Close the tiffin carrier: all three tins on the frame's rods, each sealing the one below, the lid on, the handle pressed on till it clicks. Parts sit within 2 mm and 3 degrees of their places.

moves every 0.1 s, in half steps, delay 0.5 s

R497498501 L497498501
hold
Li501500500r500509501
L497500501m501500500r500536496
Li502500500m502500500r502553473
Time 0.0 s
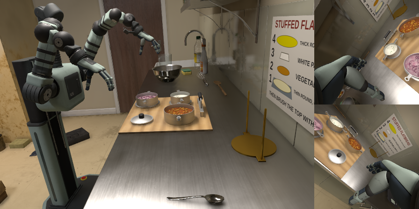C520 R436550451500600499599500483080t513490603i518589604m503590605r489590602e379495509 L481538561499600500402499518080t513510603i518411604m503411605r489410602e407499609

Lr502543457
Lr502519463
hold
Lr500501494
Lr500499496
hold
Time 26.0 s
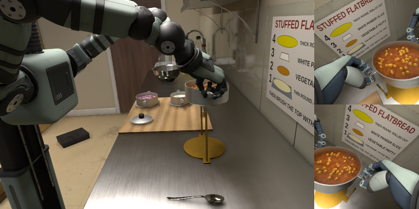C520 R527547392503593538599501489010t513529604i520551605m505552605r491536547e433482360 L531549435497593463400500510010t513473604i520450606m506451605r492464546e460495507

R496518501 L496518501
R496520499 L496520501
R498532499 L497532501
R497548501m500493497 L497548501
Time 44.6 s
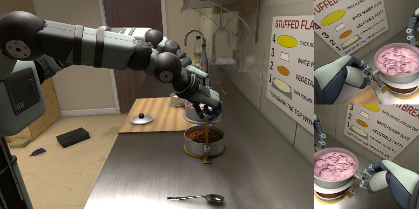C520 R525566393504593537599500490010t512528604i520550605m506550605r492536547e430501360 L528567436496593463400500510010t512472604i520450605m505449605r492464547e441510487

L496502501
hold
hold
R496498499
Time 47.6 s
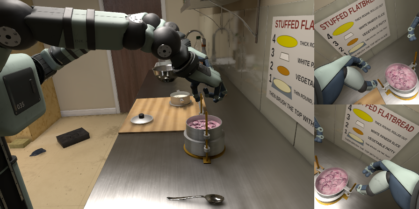C520 R524548391504593538599500490033t513516605i520562605m506562605r492534555e426493360 L528548439496593463401500510034t512484604i520437606m505437605r492466555e437500484

hold
hold
B500503502
B502512510
B503526520
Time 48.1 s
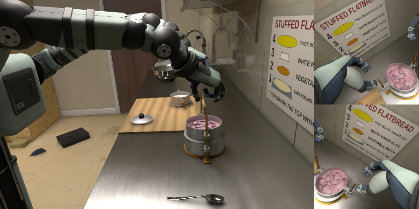C520 R524548390504593538599500490033t513516605i520562605m506562605r492534555e426493360 L528548439496593463401500510034t512484604i520437606m505437605r492466555e437501484

B504539530
B505550538
B505557545
B505560547
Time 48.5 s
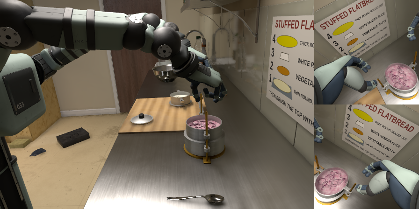C520 R525549391504592538600500490033t513516605i520562605m506562605r492534555e427493363 L528548440496593463400500510034t512484604i520437606m505437605r492466555e437501487

B505559546
B505555543
B504547537
B504536529
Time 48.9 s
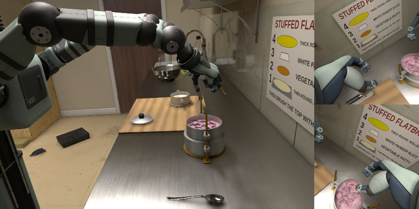C520 R530549426500592538600500500033t513516605i520562605m506562605r492534555e436493392 L529549474500593463400500500034t512484604i520437606m505437605r492466555e432501516

B503524519
hold
hold
hold
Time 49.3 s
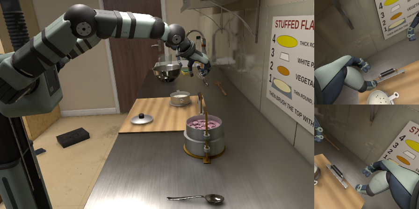C520 R531548474495593537599500513033t513516605i520562605m506562605r492534555e442493425 L523548522505593463401500487034t512484604i520437606m505437605r492466555e423500548

hold
hold
hold
hold
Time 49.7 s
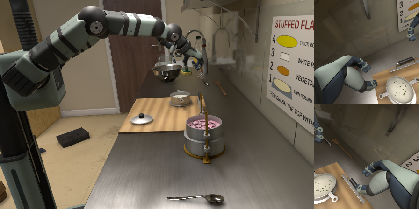C520 R530548492494593537598500518033t513516605i520562605m506562605r492534555e444493434 L520549539507593463402500483034t512484604i520437606m505437605r492466555e420500556

hold
hold
R489514503500502500500 L494516500500502500500
R479532514500506500500 L491538508500506500500
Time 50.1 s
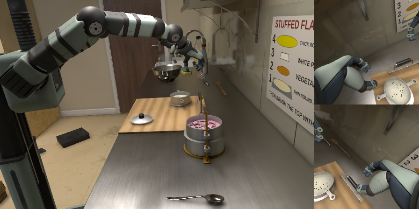C520 R530548489494593537598500517033t513516605i520562605m506562605r492534555e444493434 L520548537506593463402500483034t512484604i520437606m505437605r492466555e420501556

R469554526500510500500 L489560515500510500500
R463566532500514500500 L488572519500512500500
R460574534500514500500 L487580521500512500500
R461576530500514500500 L488580517500512500500
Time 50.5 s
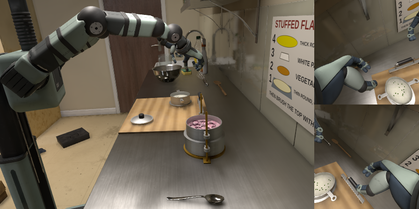C520 R530549490494593537598500517033t513516605i520562605m506562605r492534555e444493434 L520549537507593463401500483034t512484604i520437606m505437605r492466555e420501557

R466574523500512500500 L489576515500512500500
R473568519500508500500 L490568512501510498500
R482556511500504500500 L491554508501506498500
R490538505500502500500 L493538502500504500500
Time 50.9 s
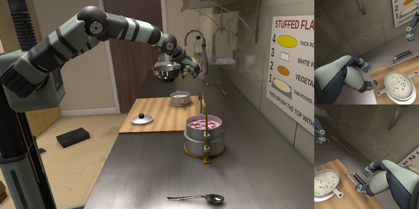C520 R524561495497592538600500509033t513516605i520562605m506562605r492534555e444494437 L518562540504593463401500490034t512484604i520437606m505437605r492466555e421507563

R496518499500502500500 L496518501
hold
hold
hold
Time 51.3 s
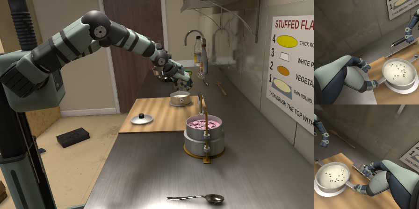C520 R518576501499593538600500502033t513516605i520562605m506562605r492534555e445498441 L516578544501593463400500498034t512484604i520437606m505437605r492466555e421515567

hold
hold
hold
R498500499
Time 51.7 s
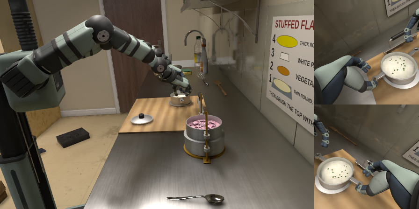C520 R518580501500593538600500501033t513516605i520562605m506562605r492534555e446499442 L516582544500593463400500499034t512484604i520437606m505437605r492466555e422517567

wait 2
L498498499
hold
R496500499 L497500497
R497512497 L497512497
R497526495 L497526497
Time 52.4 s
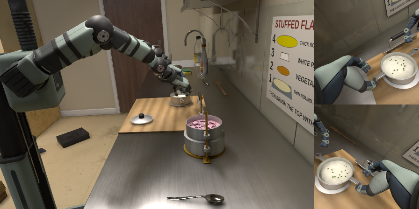C520 R518580501500593538600500501033t513516605i520562605m506562605r492534555e446500442 L516581544500593463400500499034t512484604i520437606m505437605r492466555e422517567

R499532496 L497532497
R499528497 L497530497
R496524499 L497526497
R497520497498500499500 L496520499
R497512497 L496510499
R498502499500500500500 L496502499
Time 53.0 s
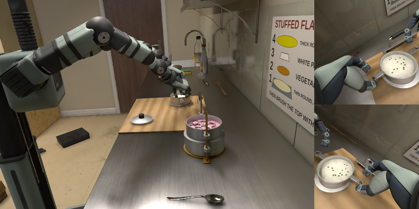C520 R518584501500593538600500501033t513516605i520562605m506562605r492534555e447502442 L516585544500593463400500499034t512484604i520437606m505437605r492466555e422519566

R498498499
hold
Rt500502500i500498500m499498500 Lt500499501i500502500m500501500
Rt500506500i500495500m499495500 Lt500495501i500506500m500505500
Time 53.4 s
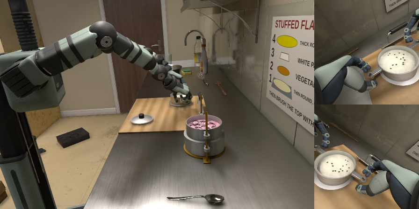C520 R518589501500593537600500501033t513516605i520562605m506562605r492534555e448505443 L516590544500593463400500499034t512484604i520437606m505437605r492466555e423522566

Rt500509500i500492500m500492500 Lt500492500i500509500m500508500
Rt500510500i500490500m500490500 Lt500490500i500510500m500510500
Rt500502500i500499500m500499500 Lt500495500i500506500m500505500
Rt500507498i499496499m500497499r500500499 Lt500496500i500505500m500505500
Rt500502500i500497500m500497500r500500501 Lt500499500i500502500m500501500
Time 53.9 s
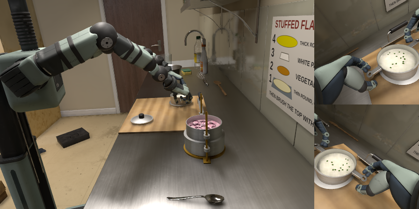C520 R518589501499593537600500501031t513517605i520561605m505561605r492534555e448505443 L516591544500593463400500499032t512483605i520439606m505438605r492466555e423522566

Ri500496500m500496500r500500501 Lt501493498i500504499m500503499
Rt500501500i500499500m500499500 Lt502487495i499507497m500505497r500500498
Rt501510497i499497498m500497498r500500498 Lt502484495i499508497m500507497
Rt502517494i499494498m500495497 Lt501485495r500500497
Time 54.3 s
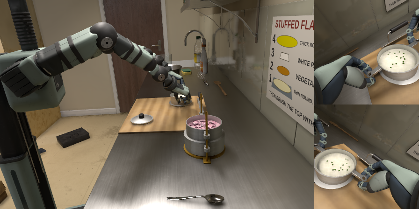C520 R518589501499593537600500501016t513525605i520554605m505554605r492534555e448505443 L516591544500593463400500499014t512475605i520448606m505447605r492466555e423522566

Rt502517493i499493497m500494497r500500497 Lt501484495i498509497m499507498
R498494499t502517494i499491497m499492497 L497494497r500500498
R498482499t501516494r500500498 L496482499m499507497r500500498
R498466499r500500498 L496468499t502484494i498510496r500500498
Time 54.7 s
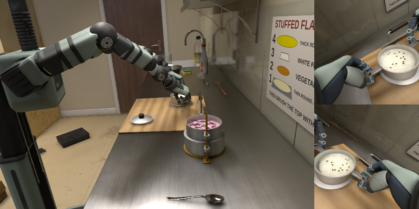C520 R518589501499593537600500501012t513527604i520552605m505552605r492534556e448505443 L516591544500593463400500499010t513473604i520450605m505449604r492466554e423522566

R497454497m500492497r500500498 L496454499t502483494r500500498
R495446496 L494444498r500499498
R497428497r500500498 L496426499
R499412497 L496412499
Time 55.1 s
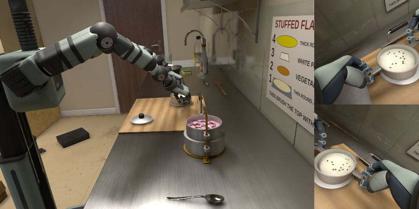C520 R518588501499593537600500501010t513529604i520551605m505552605r492534553e448504443 L516590544500593463400500499010t512472604i520450606m505450605r492466551e423521566

R499400497 L497400497r500499499
R497398497r500501498 L495398496
R497400497500498500500 L497402497
R499408496 L497410497
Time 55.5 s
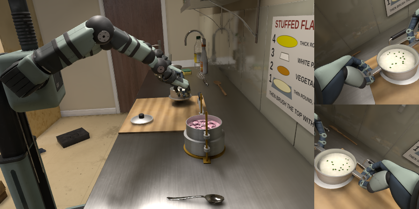C520 R518577501499593537600500501010t513529604i520551605m505551605r492534550e445498442 L516579544500593463400500499010t512472604i520450605m504450605r492465549e421515566

R499424496 L497422497500498500500
R499438497i498491497r500501499 L497436497
R499452497 L497452497
R499466497 L497466497
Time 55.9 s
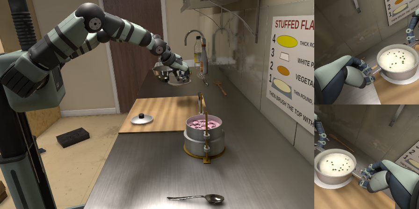C520 R518556501499593537600500501010t513529604i520551605m505551605r492535548e439488440 L516558544500593463400500499010t512472604i519450605m504450605r492464548e419505564

R499482497 L496480499
L496494499
hold
hold
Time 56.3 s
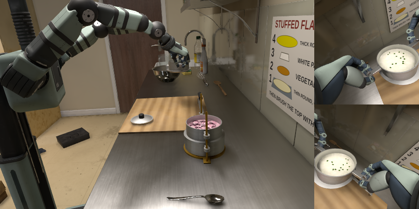C520 R518543500499593537600500502010t513529604i520551605m505551605r492535547e436484440 L517545543501593463400500498010t512472604i519450605m504450605r492464548e418499560

hold
hold
L494498498
R494496498
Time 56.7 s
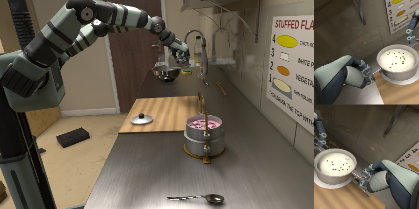C520 R518541500499593537600500502010t513529604i520551605m505551605r492536547e435483440 L517543543501593463400500498010t512472604i519450605m504450605r492464548e419499559

L494498498
hold
R497498497
hold
B500497498
B498487490
Lt501483494r500499499 B496473480
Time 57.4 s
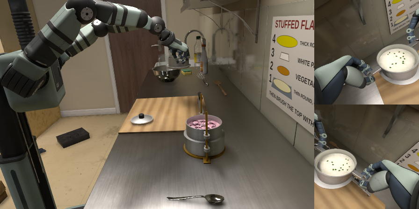C520 R518541500499593537600500502010t513529604i520551605m505551605r492536547e435483440 L517543543501593463400500498010t512472604i519450605m504450605r492464548e418499559

B493460470
B491449461
B490442456
B490439454
B490441455
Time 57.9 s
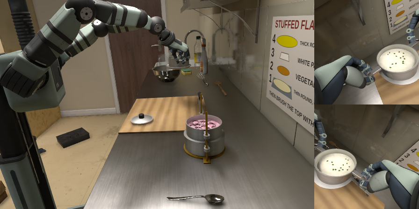C520 R518541496500593537600500500010t513529604i520551605m505551605r492536547e434483432 L518543539500592462400500500010t512472604i519450605m504450605r492464548e421499552

B490446458
B492454464
B494465473
B497478483
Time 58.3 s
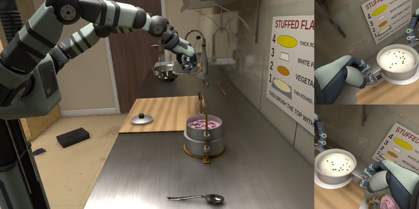C520 R520541445505593537599500487010t513529604i520551605m505551605r492536547e429483399 L525543488495593464401500513010t512472604i519450605m504450605r492463547e430498519

hold
hold
hold
hold
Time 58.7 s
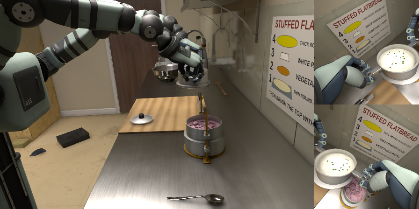C520 R517541410508593537597500477010t513529604i520551605m505551605r492536547e421483371 L526543452491593464403500523010t512472604i519450605m504450605r492463547e435498491

hold
hold
hold
hold
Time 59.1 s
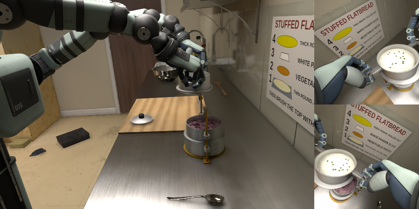C520 R516541405509593536597500475010t513529604i520551605m505551605r492536547e420483369 L526543447491593464403500525010t512472604i519450605m504450605r492463547e436499488

hold
hold
R515498478500492500500 L502498482500492500500
R535498454500484500500 L508498461500484500500
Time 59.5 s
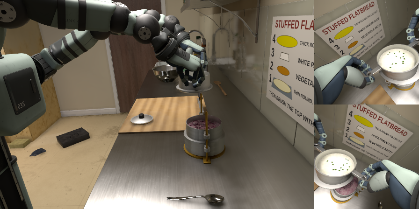C520 R516541404509593536597500475010t513529604i520551605m505551605r492536547e420483368 L526543446491593464403500525010t512472604i519450605m504450605r492463547e435498487

R548506442501480498500 L512506447500480500500
R546516447501480498500 L513516452501480498500
R527524469500486500500 L505522470501486498500
R507524490 L499524491
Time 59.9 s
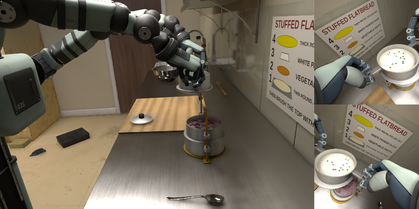C520 R516541405509593536597500476010t513529604i520551605m505551605r492536547e421484368 L526543447491593464403500524010t512472604i519450605m504450605r492463547e436499486

R495514503 L492516504
R492502506501500498500
hold
R496498499
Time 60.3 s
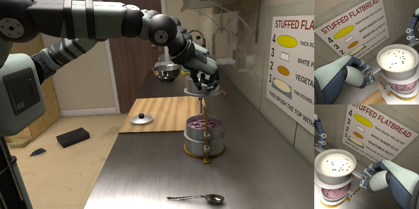C520 R527545393503593537600500490010t513529604i520551605m505551605r492536547e427493364 L530546436496593463400500510010t512472604i519450605m504450605r492463547e437500479

hold
hold
L496498501
hold
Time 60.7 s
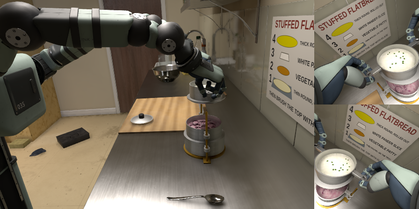C520 R526546394504593537600500491010t513529604i520551605m505551605r492536547e428494363 L530548437497593463400500509010t512472604i519450605m504450605r492463547e437501480

hold
L494498498
hold
hold
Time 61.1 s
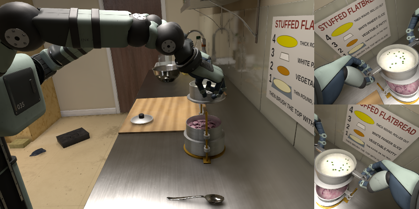C520 R527547393504593537600500491010t513529604i520551605m505551605r492536547e428494363 L530549436497593463400500509010t512472604i519450605m504450605r492463547e438501480

hold
hold
hold
R490516499 L490518499
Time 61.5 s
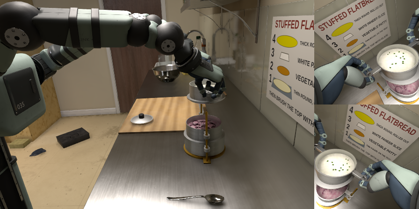C520 R527547393504593537600500491010t513529604i520551605m505551605r492536547e428494363 L530549436497593463400500509010t512472604i519450605m504450605r492463547e438501479

R486536498 L486536498
R485546500 L486544498
R487542500 L488540498
R492530500 L492532500
R494522500 L494522500
R496518501 L494516500
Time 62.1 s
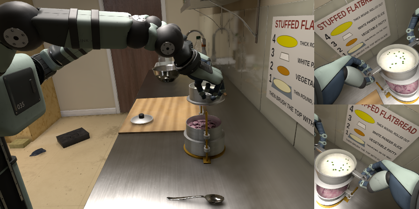C520 R525552393504593537600500491010t513529604i520551605m505551605r492536547e428494362 L529554436497593463400500509010t512472604i519450605m504450605r492463547e438502481

R496520501 L494520500
R498528499 L496528499
R497538501 L496538499
R497536501 L498536499
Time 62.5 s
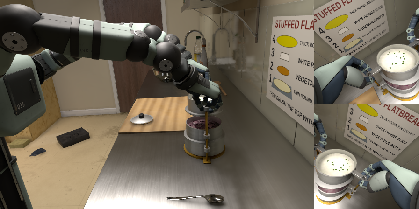C520 R524558393504593537600500491010t513529604i520551605m505551605r492536547e428496361 L528560436497593463400500509010t511472604i519450605m504450605r492463547e438504484

R496526501 L496526501
R496512501 L494512500
hold
hold
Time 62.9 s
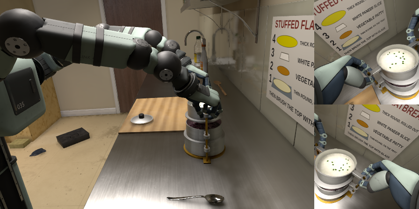C520 R524564393504593537600500491010t513529604i520551605m505551605r492536547e430499360 L528566436497593463400500509010t511472604i519450605m504450605r492463547e439507485

R496498501
Rt501512496i499492498m500494498 Lt501487496i499508497m500505498
Rt500504499i499497499m500498499 L497498501t500496499i500503499m500502499
R496496499t500499500i500501500m500501500 Lt500501500i500499500m500499500
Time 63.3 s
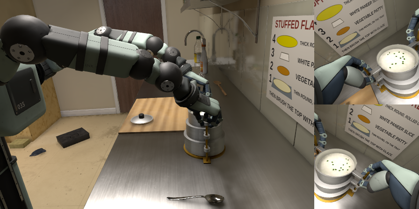C520 R524568393504593537600500491010t513529604i520551605m505551605r492536547e431500360 L528570436497593463400500509010t511472604i519450605m504450605r492463547e440508485

hold
R497494497i500501500m500501500 L497496503i500499500m500499500
R496480492t500500499i500501500m500501500 L496490505t500500499i500499500m500499500
R495462488t500498500i500503500m500503500 L497482510t500503500i500497500m500497500
R493436487t500492500i500507500m500506500r500499502 L497472510t501507500i499492500m500493500r500501502
R489416488t500490501i500509500m500508500r500499504 L495462509t501510500i500489499m500490500r500502505
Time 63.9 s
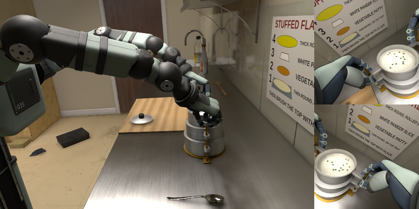C520 R524568393504593537600500491013t512527604i520553605m505553605r492536547e431500360 L528570436497593463400500510013t511474605i520449605m504448605r492463547e440508485

R465420477494500500500i500506500r500500505 L494452505t501507500i500492500m501493500r500502505
R437440459489498501500m501504500r500499505 L496442505r500502505
R418462447485498502500r500499504 L496436501502500501500r500501504
R410482440485498502500r500499503 L494438500506498500500
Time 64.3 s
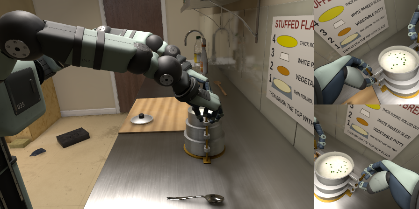C520 R524561391504593537600500491019t512524604i520556605m505556605r492535547e429497359 L528567437497593463400500509020t511477604i519445605m504445605r492464547e439507486

R406490439482498503500 L494454498513498500500i500501500r500500502
R406492439482498503500 L497470497517498499500
R407492442482498503500 L499484497520498498500
R407492442483498501500 L496494499521498498500
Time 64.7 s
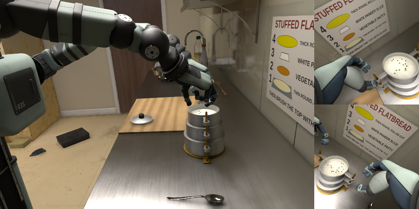C520 R513548384503595531600499491033t512517605i520562605m505562605r492534554e418484354 L528555438497593463400500509034t512484604i520437605m505438605r492466554e437502484

R407492442483498501500e428474469 L496498499521498498500
R407492442482498503500e427478471 L495498496521498498500
R417492449484498503500 L497498497520498498500
R430492457487498502500e444494472 L496500499517498499500
